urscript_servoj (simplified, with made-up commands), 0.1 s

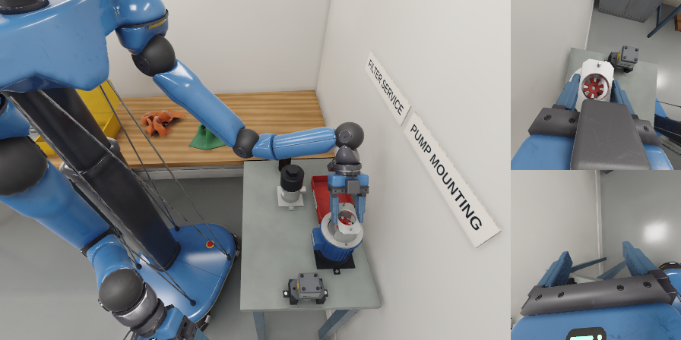R joints 20 -13 140 0 -87 -133, 430 -345 163, 60 -22 -77, -76 -44 -47, 94. L joints 0 40 78 37 -98 -57, 691 85 219, 24 -60 -76, -93 -37 0, 58. Torso joints 669. Base. Camera 606 -330 836, -27 60 -75, 93 36 -4
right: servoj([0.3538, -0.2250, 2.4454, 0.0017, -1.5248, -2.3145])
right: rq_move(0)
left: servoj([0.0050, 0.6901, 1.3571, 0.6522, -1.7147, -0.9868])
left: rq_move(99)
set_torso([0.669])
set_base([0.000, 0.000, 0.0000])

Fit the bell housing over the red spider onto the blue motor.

right: servoj([0.3539, -0.2247, 2.4462, 0.0017, -1.5257, -2.3146])
left: servoj([0.0050, 0.6889, 1.3598, 0.6527, -1.7153, -0.9863])
left: rq_move(56)
set_base([0.000, 0.000, -0.0001])
